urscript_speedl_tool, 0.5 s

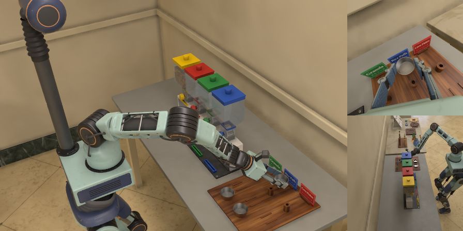R 346 1116 1127, 75 64 13, 16 2 -99, 56. Base. Camera 1945, -4 57 82, 100 8 0

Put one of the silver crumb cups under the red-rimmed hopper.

speedl(in_tool([0.079, -0.069, -0.209, -0.06, 0.11, 0.29]), a=5)
rq_move(157)
set_base([0.000, 0.000, 0.000])
